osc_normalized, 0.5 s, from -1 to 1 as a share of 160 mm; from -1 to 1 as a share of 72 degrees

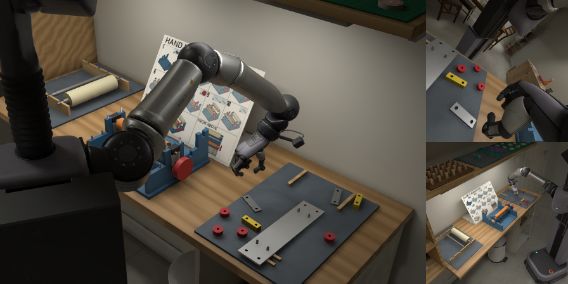R 247 -503 961, 0 1 -100, -6 100 1, 17, tips 13 19 91, 14 60 92, 5 37 62, -8 34 55. Base. Camera -782 -38 1779, 79 -28 -54, -32 -95 2

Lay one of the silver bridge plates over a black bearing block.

[-0.028, -0.020, -0.195, -0.002, 0.005, 0.017, 0.53, 0.000, 0.000, 0.000, 0.000, 0.000, 0.000, 0.000, 0.000, 0.000, 0.000, 0.000, 0.000, 0.000, 0.000, 0.000]
